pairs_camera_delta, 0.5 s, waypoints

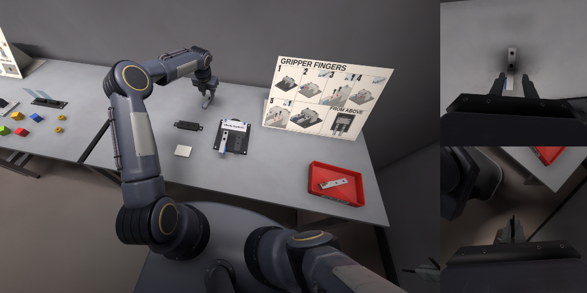R 442 270 358, 1 53 85, 89 -38 23, 4. L -59 -259 839, 9 33 94, 93 32 -20, 38. Base. Head 13 58. Camera 645, 0 -52 -85

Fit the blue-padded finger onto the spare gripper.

R: position x=+0 y=+0 z=+0 grip=-4 | L: position x=-6 y=+3 z=+16 rotation rx=+0.4 ry=-0.3 rz=-0.4 | base forward=+0 left=+0 turn_left=+0.0
